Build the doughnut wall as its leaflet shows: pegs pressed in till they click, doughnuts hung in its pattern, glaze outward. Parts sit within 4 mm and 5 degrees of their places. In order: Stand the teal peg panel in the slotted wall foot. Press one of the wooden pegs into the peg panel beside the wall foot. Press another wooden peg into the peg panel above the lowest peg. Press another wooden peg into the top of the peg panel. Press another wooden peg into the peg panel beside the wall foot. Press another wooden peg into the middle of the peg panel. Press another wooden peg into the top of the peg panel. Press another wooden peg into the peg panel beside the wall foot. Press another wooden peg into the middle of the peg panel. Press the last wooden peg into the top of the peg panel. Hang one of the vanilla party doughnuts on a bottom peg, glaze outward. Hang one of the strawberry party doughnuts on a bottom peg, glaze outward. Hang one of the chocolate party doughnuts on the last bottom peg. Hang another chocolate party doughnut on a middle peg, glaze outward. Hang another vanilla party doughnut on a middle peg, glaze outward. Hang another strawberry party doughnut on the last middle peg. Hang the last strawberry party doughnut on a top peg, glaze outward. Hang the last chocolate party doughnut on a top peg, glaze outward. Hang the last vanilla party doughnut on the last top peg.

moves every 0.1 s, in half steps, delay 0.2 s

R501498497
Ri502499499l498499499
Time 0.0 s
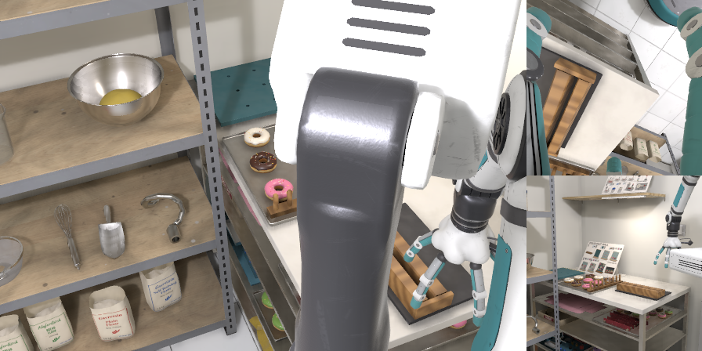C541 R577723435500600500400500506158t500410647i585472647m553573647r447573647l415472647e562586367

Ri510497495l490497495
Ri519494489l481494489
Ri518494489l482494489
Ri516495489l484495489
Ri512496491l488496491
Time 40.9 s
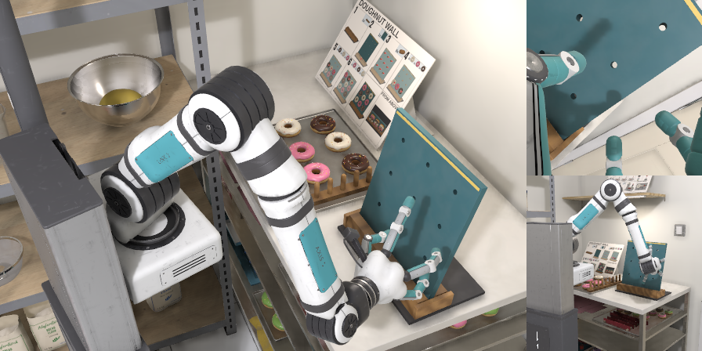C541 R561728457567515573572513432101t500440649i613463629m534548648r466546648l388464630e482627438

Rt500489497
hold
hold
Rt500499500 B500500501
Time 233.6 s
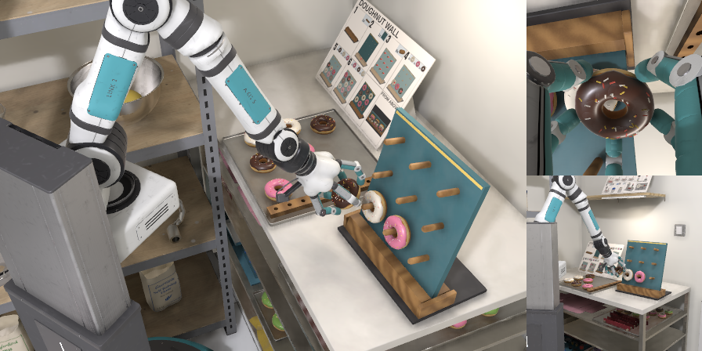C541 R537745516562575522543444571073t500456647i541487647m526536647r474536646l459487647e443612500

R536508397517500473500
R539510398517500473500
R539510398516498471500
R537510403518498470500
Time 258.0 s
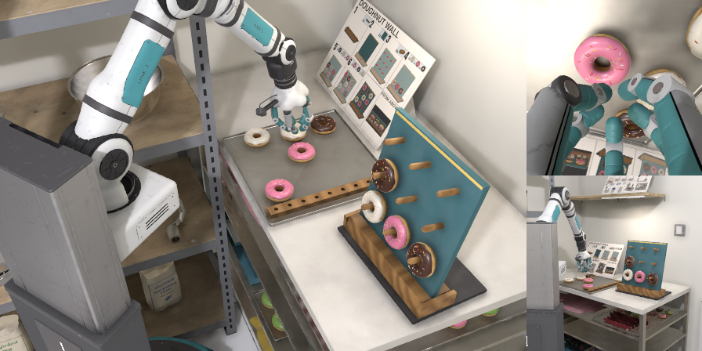C541 R512758601518598507521489597024t500484647i518494647m513517647r487518647l483495647e449628541

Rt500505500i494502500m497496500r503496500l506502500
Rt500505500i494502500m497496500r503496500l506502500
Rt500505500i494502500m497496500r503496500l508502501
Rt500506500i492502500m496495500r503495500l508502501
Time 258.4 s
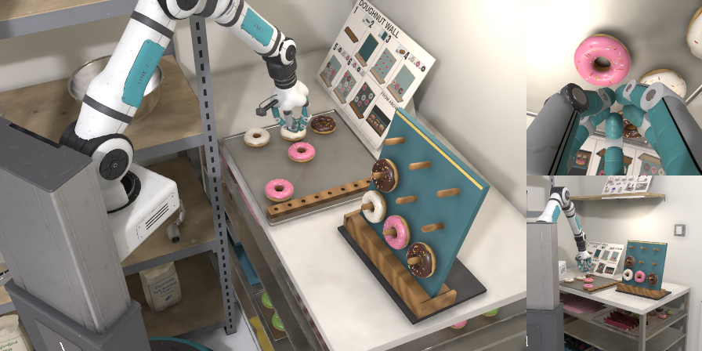C541 R512758601518598507521489597013t500489647i513496647m509513647r490513647l489497648e449628541

Rt500501499i493501501m498497499l506501500
R501498502501506502500t500496498i502499498m501501499r500500499l496497496
R502498508502516504500t500492498i506497496m503504499r497503499l491496497
R501498515504524507500t500491499i511496497m505507500r495506499l489496496
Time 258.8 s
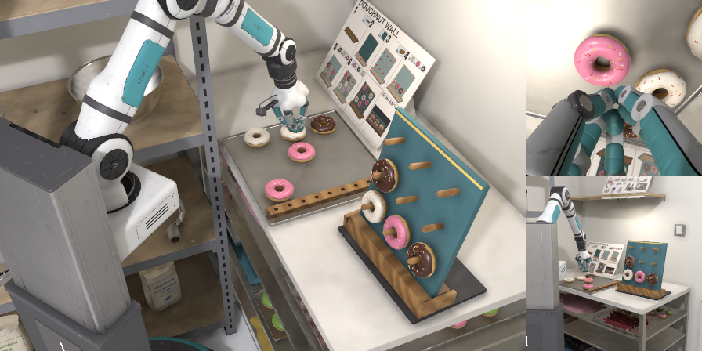C541 R512758601518598507522489597008t500489649i511497651m507510648r493511648l491498651e449628541

R501498520503528510500t500489500i512496499m506508500r494508500l488496498
R505498522503530510500t500489500i512496500m507509500r493509500l488496499
R505498522503534510500t500489500i511496500m507510500r493510500l488496500
R503498523503536510500t500489500i511496500m508510500r493510500l488496500
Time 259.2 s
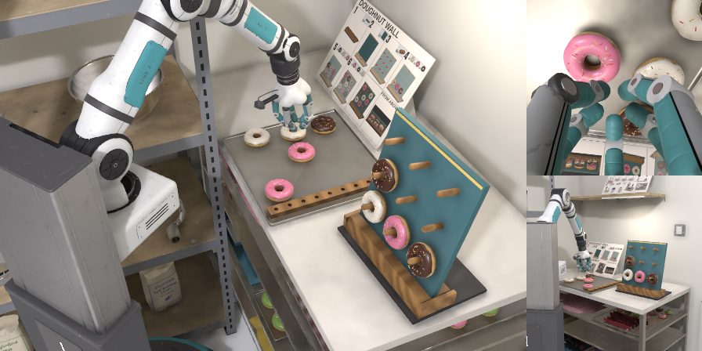C541 R512757605514599506539489591026t500478647i520493647m512517647r488517647l480494647e450630543

R504498525503534510500t500489500i511496500m508510500r493510500l488496500
R504498525503534510500t500488500i512497500m507510500r493510500l488496500
R503496523503534510500t500488500i512497500m507510500r493510500l489496500
R503496523504534512500t500489500i512496500m507510500r493510500l489496500
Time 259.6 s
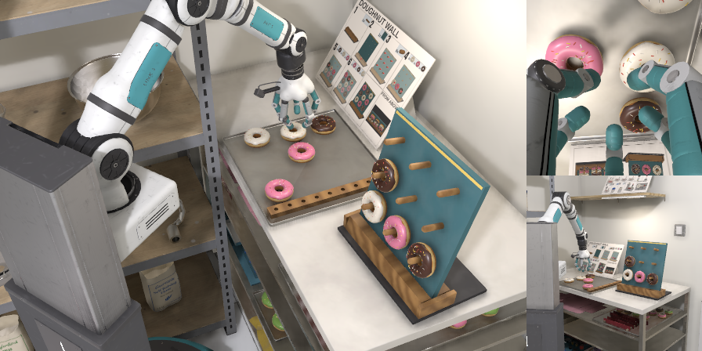C541 R513758611508600505562491578054t500464647i533489647m521528647r480528647l467489647e452635546

R504498525502534512500t500489500i511496500m507510500r493510500l489496500
R506498524502536512500t500489500i511496500m507510500r493510500l489496500
R503498523501534511500t500490500i510497500m506508500r494508500l490497500
R503498523501534511500
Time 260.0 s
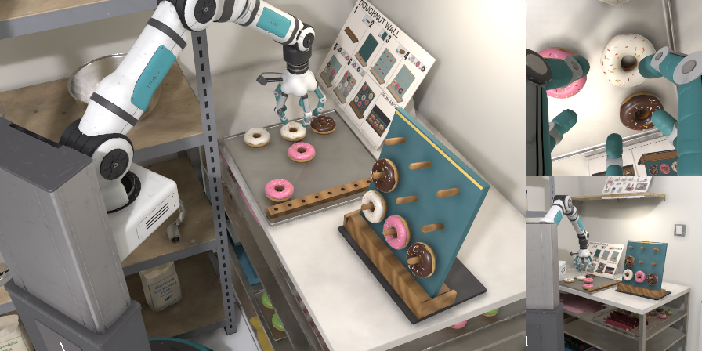C541 R514757616501600505581496559083t500450647i547485647m529540647r471540647l453485647e455639549

R503500523501534511500m502503500
R505506522501530511500
R505518518501524511500r499501500
R503530510499516507500
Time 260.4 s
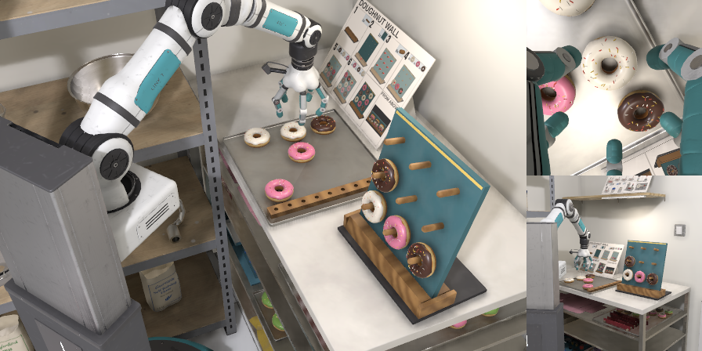C541 R515758622494600507593503537099t500442647i555482647m534546647r467546647l446482647e458645551

R500536504499510503500
R498524501
R499508498
R501498497
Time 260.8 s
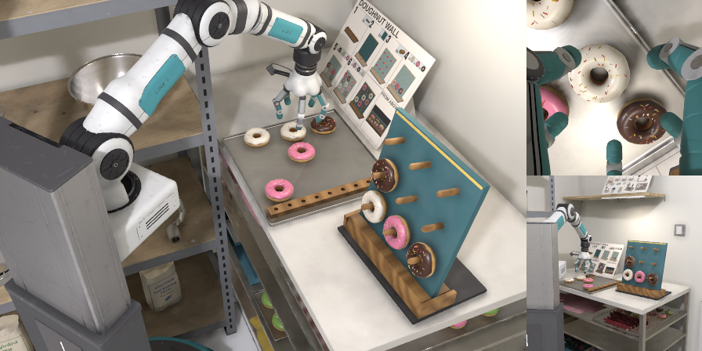C541 R515764624490599507596508526099t500442647i555482647m534547647r466547647l445482647e461651554

hold
hold
R498498496502488499500
R495498496501474497500
R494498497500466496500
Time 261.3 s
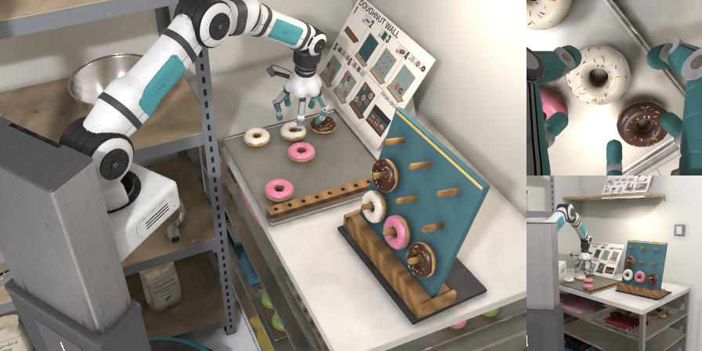C541 R515765624491599507596507526100t500442647i555482647m534547647r466547647l445482647e461652554

R494498497500464496500
R493498495500466496500
R493496495500466496500
R493496495500464496500
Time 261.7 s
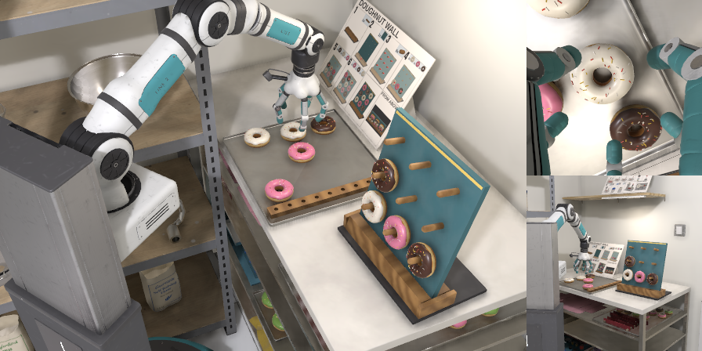C541 R514765624492600505588505547100t500442647i555482647m534547647r466547647l445482647e460651555

R494498494500464496500
R494500494500466496500
R495498496500466496500
R494498497500466496500
